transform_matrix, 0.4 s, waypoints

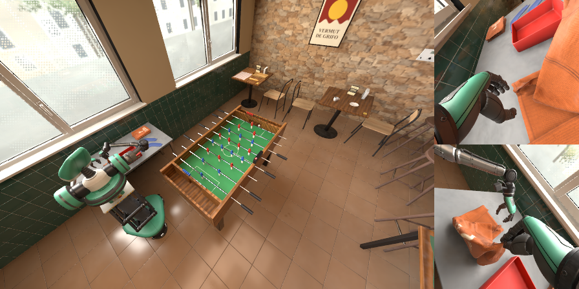R 419 -140 229, 6 4 -100, 81 58 7, 0, tips 10 46 124, 22 54 127, 4 52 127, -12 47 122, -27 49 109. L 599 -12 78, -1 -2 -100, -36 93 -2, 47, tips 15 -16 124, 21 -78 125, 4 -78 125, -13 -78 122, -27 -80 109. Base. Camera -1169 -233 1436, 46 -48 -74, -77 -64 -6
right matrix: -0.579 0.813 0.056 0.419 0.815 0.578 0.041 -0.140 0.001 0.069 -0.998 0.229; gripper: 0.000; thumb: 0.010 0.046 0.124; index: 0.022 0.054 0.127; middle: 0.004 0.052 0.127; ring: -0.012 0.047 0.122; little: -0.027 0.049 0.109
left matrix: -0.932 -0.363 -0.009 0.599 -0.363 0.932 -0.021 -0.012 0.016 -0.016 -1.000 0.078; gripper: 0.047; thumb: 0.015 -0.016 0.124; index: 0.021 -0.078 0.125; middle: 0.004 -0.078 0.125; ring: -0.013 -0.078 0.122; little: -0.027 -0.080 0.109
base: 0.000 0.000 0.000

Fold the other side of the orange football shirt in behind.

right matrix: -0.579 0.813 0.055 0.419 0.815 0.578 0.041 -0.140 0.002 0.069 -0.998 0.229; thumb: 0.017 0.064 0.117; index: 0.019 0.037 0.120; middle: 0.005 0.043 0.122
left matrix: -0.952 -0.307 -0.012 0.587 -0.306 0.952 -0.023 -0.044 0.019 -0.018 -1.000 0.043
